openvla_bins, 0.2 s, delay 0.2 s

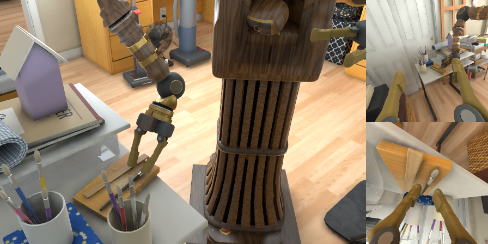R -107 105 878, -37 93 -3, 84 31 -44, 26. L 318 -160 754, -94 24 -23, -33 -61 72, 100. Camera 1348, 0 -81 -58

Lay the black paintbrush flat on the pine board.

134 101 118 128 128 127 114 128 128 128 128 128 128 255
